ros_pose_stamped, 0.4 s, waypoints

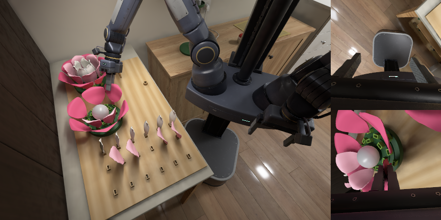R 273 -552 134, 60 5 -80, -79 -8 -60, 6. L 301 100 203, 0 0 -100, 0 -100 0, 100. Base. Camera 666 -121 684, -55 -22 -80, -39 92 2
right_pose: {position: {x: 0.2725, y: -0.5521, z: 0.1340}, orientation: {x: -0.702, y: 0.638, z: -0.218, w: 0.232}}
right_gripper: {position: 0.0061}
left_pose: {position: {x: 0.3014, y: 0.1001, z: 0.2032}, orientation: {x: -1.000, y: 0.000, z: 0.002, w: 0.001}}
left_gripper: {position: 0.1000}
base: {forward: 0.0000, left: 0.0000, turn_left: 0.000}

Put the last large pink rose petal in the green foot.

right_pose: {position: {x: 0.2731, y: -0.5517, z: 0.1305}, orientation: {x: -0.702, y: 0.637, z: -0.218, w: 0.231}}
right_gripper: {position: 0.0055}
left_pose: {position: {x: 0.3017, y: 0.1003, z: 0.2031}, orientation: {x: -1.000, y: 0.000, z: 0.002, w: 0.001}}
base: {forward: -0.0001, left: 0.0000, turn_left: 0.000}
